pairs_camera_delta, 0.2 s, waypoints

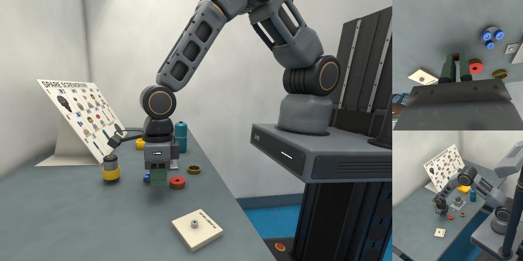R -90 119 431, -3 97 23, -16 -24 96, 12. Base. Camera 259, 4 -97 -23

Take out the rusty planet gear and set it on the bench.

position x=-2 y=+23 z=-6 rotation rx=-0.4 ry=-0.1 rz=+0.2 grip=-3
